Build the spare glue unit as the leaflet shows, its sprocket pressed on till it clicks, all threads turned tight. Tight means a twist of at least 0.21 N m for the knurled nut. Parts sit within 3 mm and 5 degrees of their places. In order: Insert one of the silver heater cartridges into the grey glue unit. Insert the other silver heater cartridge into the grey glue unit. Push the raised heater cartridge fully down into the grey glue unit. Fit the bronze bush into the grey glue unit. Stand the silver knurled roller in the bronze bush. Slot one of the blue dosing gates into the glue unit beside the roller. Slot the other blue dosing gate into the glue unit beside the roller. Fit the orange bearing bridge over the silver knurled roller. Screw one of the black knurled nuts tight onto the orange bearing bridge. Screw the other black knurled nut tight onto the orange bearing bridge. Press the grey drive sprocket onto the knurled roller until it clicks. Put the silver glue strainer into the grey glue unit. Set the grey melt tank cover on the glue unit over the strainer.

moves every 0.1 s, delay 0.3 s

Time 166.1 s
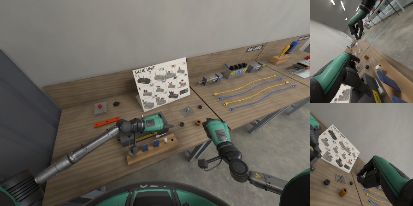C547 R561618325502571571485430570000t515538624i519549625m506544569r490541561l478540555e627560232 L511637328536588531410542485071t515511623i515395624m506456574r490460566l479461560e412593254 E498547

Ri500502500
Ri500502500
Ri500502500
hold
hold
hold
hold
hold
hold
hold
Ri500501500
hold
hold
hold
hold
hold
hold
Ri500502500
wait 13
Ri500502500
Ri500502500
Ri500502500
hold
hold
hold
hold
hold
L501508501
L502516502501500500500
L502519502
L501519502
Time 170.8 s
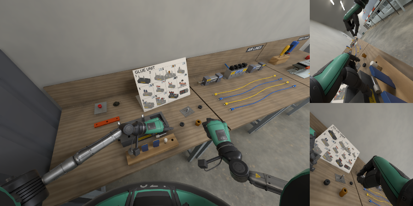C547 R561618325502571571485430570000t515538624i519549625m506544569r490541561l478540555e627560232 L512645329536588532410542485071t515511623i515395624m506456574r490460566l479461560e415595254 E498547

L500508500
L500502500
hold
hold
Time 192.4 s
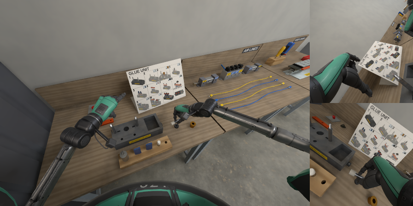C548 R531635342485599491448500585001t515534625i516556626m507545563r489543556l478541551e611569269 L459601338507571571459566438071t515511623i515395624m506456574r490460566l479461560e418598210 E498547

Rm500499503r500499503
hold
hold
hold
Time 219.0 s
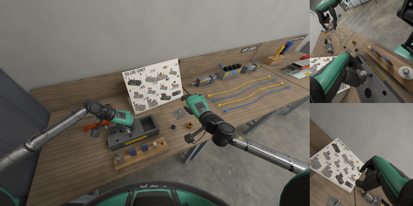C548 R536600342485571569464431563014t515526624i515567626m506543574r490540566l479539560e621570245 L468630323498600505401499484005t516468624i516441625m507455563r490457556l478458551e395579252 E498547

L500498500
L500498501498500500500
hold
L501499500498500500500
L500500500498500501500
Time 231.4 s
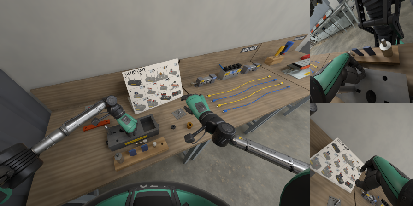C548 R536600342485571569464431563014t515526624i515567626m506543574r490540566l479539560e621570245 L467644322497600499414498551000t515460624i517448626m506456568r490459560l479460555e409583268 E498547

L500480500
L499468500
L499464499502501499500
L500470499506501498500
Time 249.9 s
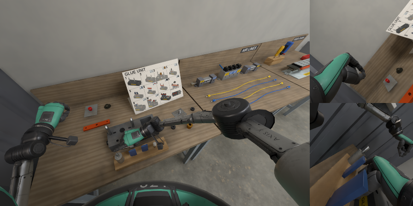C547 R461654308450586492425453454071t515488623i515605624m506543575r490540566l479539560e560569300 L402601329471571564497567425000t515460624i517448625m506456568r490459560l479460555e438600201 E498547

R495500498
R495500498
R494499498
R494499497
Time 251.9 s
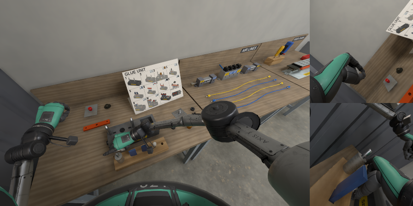C547 R450654303450586492425453454071t515488623i515605624m506543575r490540566l479539560e552571299 L402601329471571564497567425000t515460624i517448625m506456568r490459560l479460555e438600201 E498547

R495500497
R495500498
R495500498
R495499498
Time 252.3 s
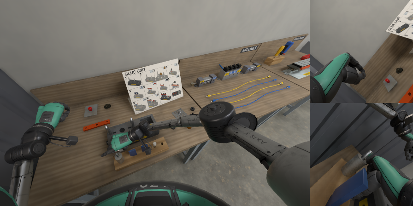C547 R447654302450586492425453454071t515488623i515605624m506543575r490540566l479539560e549571298 L402601329471571564497567425000t515460624i517448625m506456568r490459560l479460555e438600201 E498547

R494499497
R494500497
R495500498
R495500498
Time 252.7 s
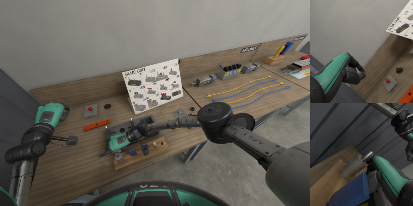C547 R445653301450586492425453454071t515488623i515605624m506543575r490540566l479539560e548572298 L402601329471571564497567425000t515460624i517448625m506456568r490459560l479460555e438600201 E498547

R495500498
R495500498
R495500498e498504497
R495500497e498505497
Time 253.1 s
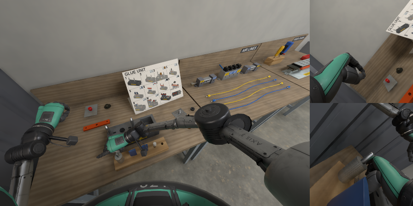C547 R443654300450586492425453454071t515488623i515605624m506543575r490540566l479539560e546572297 L402601329471571564497567425000t515460624i517448625m506456568r490459560l479460555e438600201 E498547

R495499498e498503498
R495499498e497502498
R495500497e496502498
R495500497e496502497
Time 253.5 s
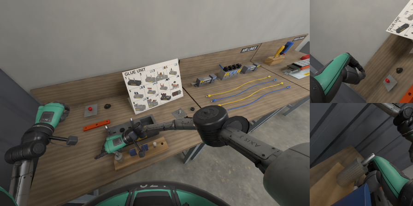C547 R441654299450586492425453454071t515488623i515605624m506543575r490540566l479539560e545573296 L402601329471571564497567425000t515460624i517448625m506456568r490459560l479460555e438600201 E498547

R494500498e496502497
R494499498e496502498
R495500498e497502498
R495500498e497502498
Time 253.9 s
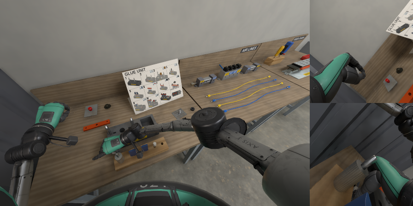C547 R438654298450586492425453454071t515488623i515605624m506543575r490540566l479539560e543574295 L402601329471571564497567425000t515460624i517448625m506456568r490459560l479460555e438600201 E498547

R495500498e496502497
R495500497e496502497
R496499497e497501498
Re499501499
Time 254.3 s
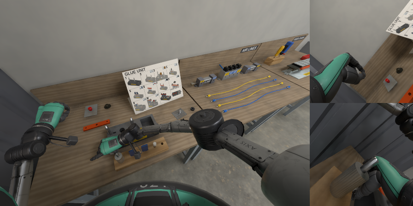C548 R436654297450586492425453454071t515488623i515605624m506543575r490540566l479539560e541575294 L402601329471571564497567425000t515460624i517448625m506456568r490459560l479460555e438600201 E498547

hold
R500500501
hold
hold
hold
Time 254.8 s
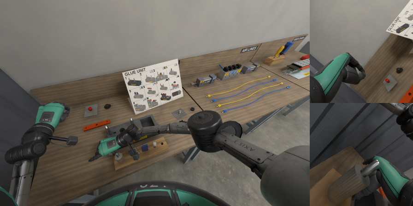C547 R435654296450586492425453454071t515488623i515605624m506543575r490540566l479539560e541576293 L402601329471571564497567425000t515460624i517448625m506456568r490459560l479460555e438600201 E498547

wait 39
R500499500
R502495501
R504489501
R503479501e514490511
R501470501
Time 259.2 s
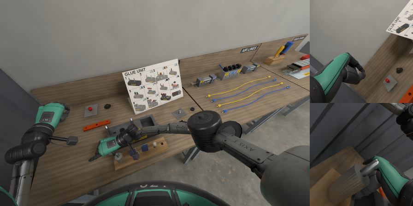C547 R435653296450586492425453454071t515488623i515605624m506543575r490540566l479539560e540576293 L402601329471571564497567425000t515460624i517448625m506456568r490459560l479460555e438600201 E498547

R501460501
R504455502500502499500
R515463506500507499500
R528474511500512498500
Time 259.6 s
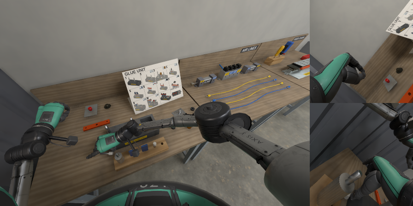C548 R436643297450586493425453454071t515488623i515605624m506543575r490540566l479539560e545571298 L402601329471571564497567425000t515460624i517448625m506456568r490459560l479460555e438600201 E498547

R537481514501516498500
R541485516501518498500
R542487516501518497500
R541488516501518497500
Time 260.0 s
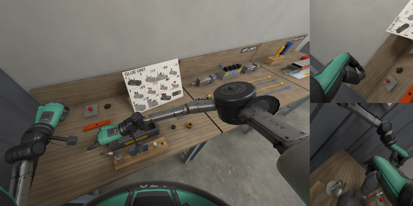C548 R444628301452588500418455464071t515488623i515605624m506543575r490540566l479539560e557558305 L402601329471571564497567425000t515460624i517448625m506456568r490459560l479460555e438600201 E498547

R540488517502518498500
R541488517502518499500
R542487516503518500500
R541487516503518500500
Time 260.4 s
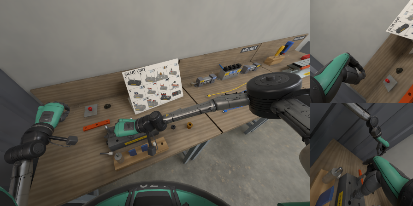C548 R465622310458589516409459490071t515488623i515605624m506543575r490540566l479539560e581549304 L402601329471571564497567425000t515460624i517448625m506456568r490459560l479460555e438600201 E498547

R541488516503518501500
R541488517503518502500e535501474
R541488517504518502500e531501473
R541488517505518502500e529503471
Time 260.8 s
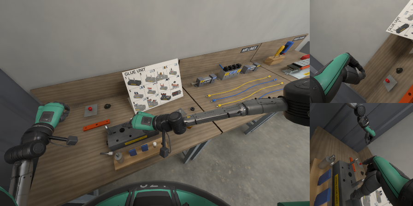C548 R483616318464588531410458514071t515488623i515605624m506543575r490540566l479539560e599548295 L402601329471571564497567425000t515460624i517448625m506456568r490459560l479460555e438600201 E498547

R541489516504518503500e528504469
R541488516505518504500e525503469
R541488517505517505500e522501469
R541489517505517506500e518500471
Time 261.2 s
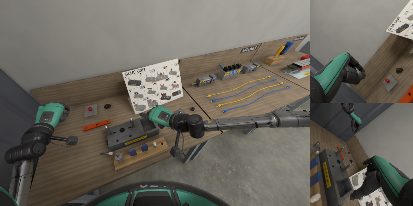C548 R499612325470585543417454532071t515488623i515605624m506543575r490540566l479539560e610549286 L402601329471571564497567425000t515460624i517448625m506456568r490459560l479460555e438600201 E498547

R541488517506517506500e516498473
R540489516506516506500e513497476
R537489515506515506500
R533490514506514505500
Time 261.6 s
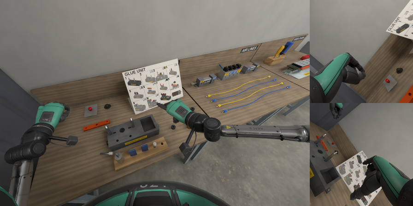C547 R519606335477578558435444550071t515488623i515605624m506543575r490540566l479539560e621549270 L402601329471571564497567425000t515460624i517448625m506456568r490459560l479460555e438600201 E498547

R526493511504511504500
R518495508503507503500
R509497504
hold
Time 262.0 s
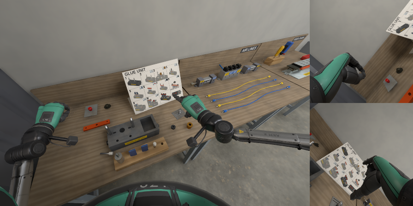C547 R532601341483572567449435557071t515488623i515605624m506543575r490540566l479539560e625548264 L402601329471571564497567425000t515460624i517448625m506456568r490459560l479460555e438600201 E498547

hold
hold
R499500500500501500500
hold
R500500500
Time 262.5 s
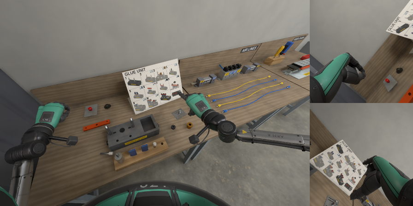C547 R536600343484571569453433558071t515488623i515605624m506543575r490540566l479539560e626548262 L402601329471571564497567425000t515460624i517448625m506456568r490459560l479460555e438600201 E498547

hold
hold
hold
hold
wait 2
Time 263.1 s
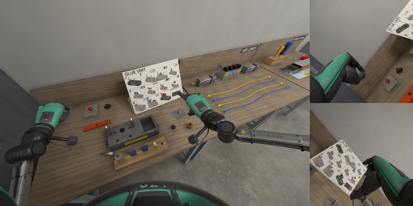C547 R536600343485571569453433558071t515488623i515605624m506543575r490540566l479539560e625548262 L402601329471571564497567425000t515459624i517448625m506456568r490459560l479460555e438600201 E498547

hold
hold
Lt501496499
hold
hold
hold
hold
hold
hold
hold
Lt501497499
hold
Lt500497499
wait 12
L504506496497500498500t501498499i501502499e497498495
L509514492494501496500t501504500i500496500m500500502r500500502l500500502e494495491
L513522488491501494500t500512501i499487501m500500505r500500504e492492487
L516526485488501493500t500515501i498484501m500500506r500501504e488490485
L519530483486502491500m500501503r500500504l500500502e482487485
L520533482485502490500i499493500m500500502e483488487
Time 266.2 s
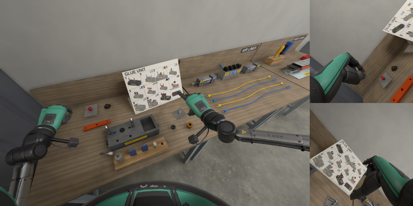C548 R536600343485571569453433558071t515488623i515605624m506543575r490540566l479539560e625548262 L405605326474575560499562422000t515461623i517446625m506456569r490459561l479460556e437599199 E498547

L520534482485502491500l500500502e490492491
L519534482485501491500e497496495
L520533483485501490500e499498497
L520533482485502490500l500501501e498499499
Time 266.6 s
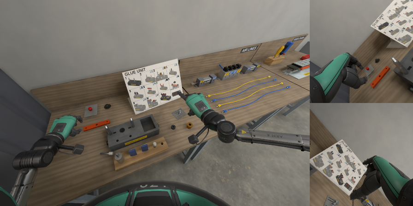C547 R536600343485571569453433558071t515488623i515605624m506543575r490540566l479539560e625548262 L413620319487589544504545411015t515475624i515432626m506457574r490459566l479460558e431594193 E498547

L519533482485502490500
L519533483486502490500
L517530485487502491500t500499500
L516526487488502492500
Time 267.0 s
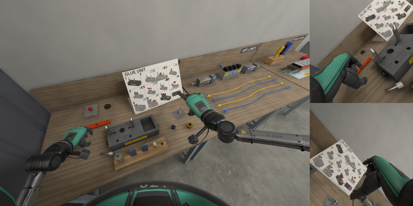C547 R536600343485571569453433558071t515488623i515605624m506543575r490540566l479539560e625548262 L423635310501597523507523403016t515475624i515431626m506456575r490459566l479461559e430593191 E498547

L512520490491501494500
L508514493494501496500
hold
L501501499
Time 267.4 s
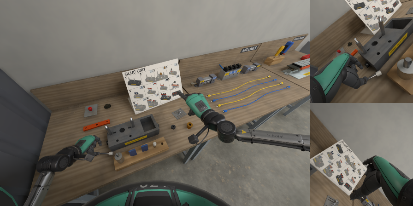C547 R536600343485571569453433558071t515488623i515605624m506543575r490540566l479539560e625548262 L431647303515599505506504400016t515475624i515431626m506456575r490459566l478461560e429594193 E498547

L500500500500500500500
hold
hold
hold
L500499500
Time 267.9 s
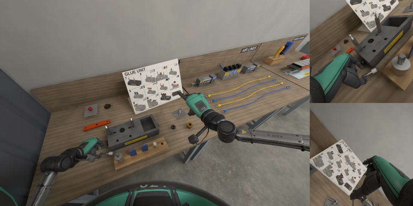C547 R536600343485571569453433558071t515488623i515605624m506543575r490540566l479539560e625548262 L432650302517598501506500400016t515474624i515431626m506456575r490459566l478461560e429594193 E498547

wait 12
L502508503500501500500
L503516505499502499500
L503518504499502499500
L502517502500501500500
L502516501
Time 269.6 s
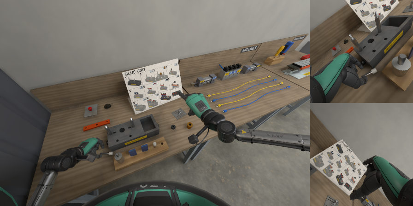C547 R536600343485571569453433558071t515488623i515605624m506543575r490540566l479539560e625548262 L433652303517598501505500400016t515474624i515431626m506456575r490459566l478461560e428595195 E498547

L502515500
L501509500
hold
hold
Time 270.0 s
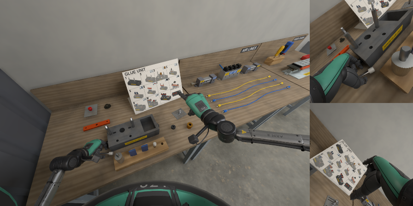C548 R536600343485571569453433558071t515488623i515605624m506543575r490540566l479539560e626548262 L434659303518598500503499400016t515474624i515431626m506456575r490459566l478461560e428596196 E498547

Lt500497500i500503500
Lt500495500i500505500
Lt500495500i500505500
Lt500495500i500506500
Lt500496500i500506500
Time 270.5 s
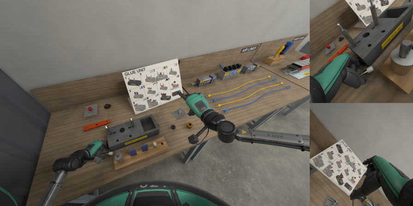C547 R536600343485571569453433558071t515488623i515605624m506543575r490540566l479539560e625548262 L434661303518598500503500400014t515473624i515432626m506456575r490459566l478461560e429596197 E498547

Lt500496500i501507500
Lt500496500i501507500
Lt500495500i501507500
Lt500499500
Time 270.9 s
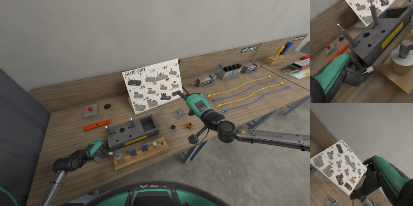C547 R536600343485571569453433558071t515488623i515605624m506543575r490540566l479539560e625548262 L434661303518598500503500400005t515467624i515438626m506456575r490459566l478461560e429596197 E498547

Lt500495498i501507497m500500499r500500499
Lt501491496i502511495m500500497r500500497l501500497
Lt501487495i502513494
Lm500500497r500500497
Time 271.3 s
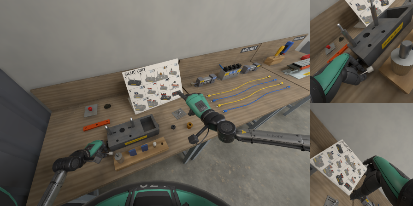C547 R536600343485571569453433558071t515488623i515605624m506543575r490540566l479539560e625548262 L434661303518598500503500400002t515466625i516443627m506456575r490459566l478461560e429596197 E498547

Lm500500497r499500497l501499497
Lt501489497m500500497
Lm500500497r500500497
Lm500500497r500499497l500500498
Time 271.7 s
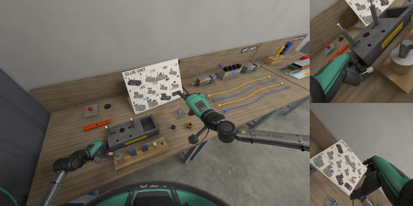C547 R536600343485571569453433558071t515488623i515605624m506543575r490540566l479539560e625548262 L434661303518598500503500400000t515465624i516443626m506456571r491459563l479461557e429596197 E498547

Lt501490497i501511497m500500497l500500498
Lt501493498i501507498m500500497r500499497l500500498
Lt501494499i501506499r500499499l500499499
Li501506498l500499500
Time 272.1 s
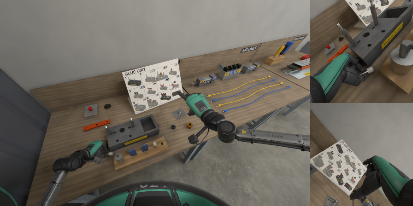C548 R536600343485571569453433558071t515488623i515605624m506543575r490540566l479539560e625548262 L434661303518598500503500400001t515465624i516443626m506456568r490459559l479460554e429596197 E498547

Lm500500501r500500501
Lt501493498l500500501
hold
hold
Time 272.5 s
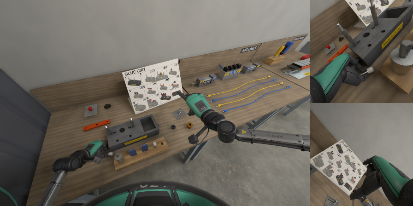C547 R536600343485571569453433558071t515488623i515605624m506543575r490540566l479539560e625548262 L434661303518598500503500400002t515466625i516443626m506456566r490458558l479459553e429596197 E498547

hold
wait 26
L500497500
L500493500
L500491500
